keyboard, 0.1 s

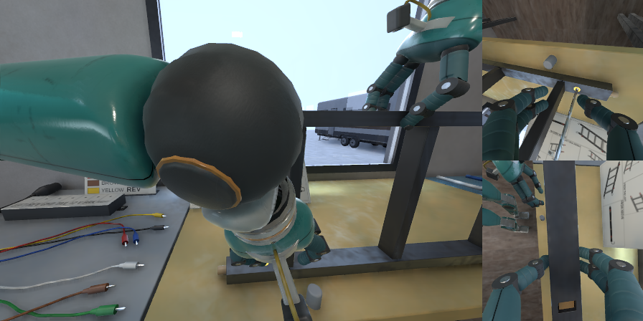R 252 -6 275, -26 96 10, -8 -12 99, 36, tips 0 -25 145, 12 28 146, -12 27 146. L 59 196 201, 28 81 51, -95 31 2, 43, tips 0 31 145, 12 -30 147, -12 -29 146. Base. Head 0 14. Camera 294, 0 24 97, 100 0 0

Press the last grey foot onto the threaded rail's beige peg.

R> x15 L> d12 f4 i1 e2 j3
